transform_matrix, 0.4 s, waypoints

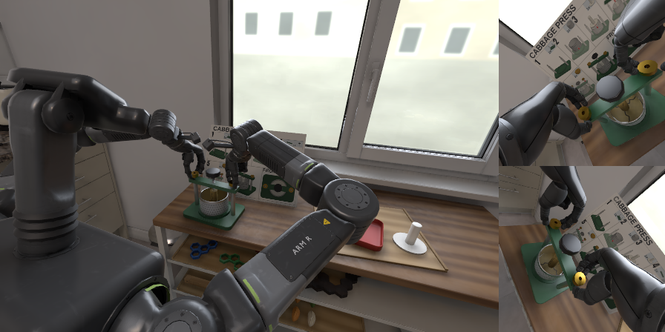R 583 -47 160, 0 0 -100, 79 62 0, 30, tips 14 24 124, 24 69 126, 6 70 126, -10 43 57, -22 42 52. L 584 109 160, -1 1 -100, -100 7 1, 32, tips 15 -23 124, 24 -69 126, 6 -71 126, -10 -41 61, -22 -40 55. Base. Camera -25 -341 539, 84 33 -43, 38 -93 3
right matrix: -0.617 0.787 -0.004 0.583 0.787 0.617 -0.001 -0.047 0.001 -0.003 -1.000 0.160; gripper: 0.030; thumb: 0.014 0.024 0.124; index: 0.024 0.069 0.126; middle: 0.006 0.070 0.126; ring: -0.010 0.043 0.057; little: -0.022 0.042 0.052
left matrix: -0.071 -0.997 -0.007 0.584 -0.997 0.071 0.006 0.109 -0.006 0.007 -1.000 0.160; gripper: 0.032; thumb: 0.015 -0.023 0.124; index: 0.024 -0.069 0.126; middle: 0.006 -0.071 0.126; ring: -0.010 -0.041 0.061; little: -0.022 -0.040 0.055
base: 0.000 0.000 0.000

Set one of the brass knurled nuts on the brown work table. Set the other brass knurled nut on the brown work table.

right matrix: 0.160 0.987 -0.005 0.584 0.987 -0.160 0.001 -0.046 0.001 -0.005 -1.000 0.158; gripper: 0.035; thumb: 0.015 0.022 0.124; index: 0.024 0.072 0.125; middle: 0.006 0.072 0.125; ring: -0.010 0.041 0.063; little: -0.021 0.038 0.057
left matrix: -0.779 -0.627 -0.002 0.586 -0.627 0.779 0.002 0.110 0.001 0.003 -1.000 0.158; gripper: 0.035; index: 0.024 -0.073 0.126; middle: 0.006 -0.072 0.126; ring: -0.010 -0.041 0.064; little: -0.022 -0.040 0.058
